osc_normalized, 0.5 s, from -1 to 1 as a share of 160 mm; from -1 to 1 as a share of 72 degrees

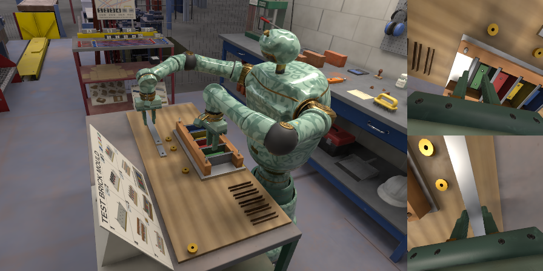R 618 -221 955, 0 -1 -100, 100 -1 0, 28. L 442 90 989, -1 0 -100, 17 -99 -1, 27. Base. Camera 824 825 1564, -36 -76 -54, -92 39 5

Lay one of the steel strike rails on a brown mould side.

[-0.396, 0.540, 0.220, 0.002, -0.002, 0.001, 0.68, 0.362, 0.591, -0.015, -0.001, -0.007, 0.230, 0.15, 0.000, 0.000, 0.000]
